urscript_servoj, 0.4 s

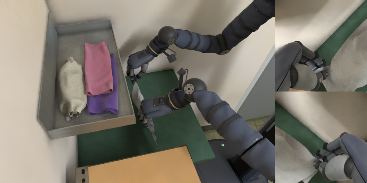R joints 8 21 2 109 20 -70 4, 550 -304 175, 15 1 -99, 99 2 15, 0, tips 21 49 121, 25 60 127, 5 48 123, -12 48 122, -28 50 109. L joints 56 7 -81 86 16 -68 65, 560 -104 171, 13 -4 -99, -94 31 -14, 0, tips 19 -47 121, 24 -58 126, 4 -52 123, -12 -50 122, -27 -52 109. Torso joints 916. Camera 713 286 818, -18 -62 -76, -96 28 -1
servoj([0.1315, 0.3700, 0.0266, 1.9012, 0.3447, -1.2211, 0.0777]) # right
rq_move(255) # right
set_thumb([0.021, 0.049, 0.121]) # right
set_index([0.025, 0.060, 0.127]) # right
set_middle([0.005, 0.048, 0.123]) # right
set_ring([-0.012, 0.048, 0.122]) # right
set_little([-0.028, 0.050, 0.109]) # right
servoj([0.9801, 0.1258, -1.4157, 1.4929, 0.2862, -1.1883, 1.1284]) # left
rq_move(255) # left
set_thumb([0.019, -0.047, 0.121]) # left
set_index([0.024, -0.058, 0.126]) # left
set_middle([0.004, -0.052, 0.123]) # left
set_ring([-0.012, -0.050, 0.122]) # left
set_little([-0.027, -0.052, 0.109]) # left
set_torso([0.916])

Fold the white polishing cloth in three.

servoj([0.1366, 0.3721, 0.0270, 1.9058, 0.3478, -1.2319, 0.0798]) # right
set_thumb([0.020, 0.073, 0.108]) # right
set_index([0.019, 0.035, 0.117]) # right
set_middle([0.005, 0.045, 0.121]) # right
servoj([0.9819, 0.1272, -1.4133, 1.5019, 0.2806, -1.1938, 1.1303]) # left
set_thumb([0.020, -0.072, 0.107]) # left
set_index([0.019, -0.037, 0.117]) # left
set_middle([0.005, -0.046, 0.120]) # left
set_ring([-0.012, -0.049, 0.122]) # left
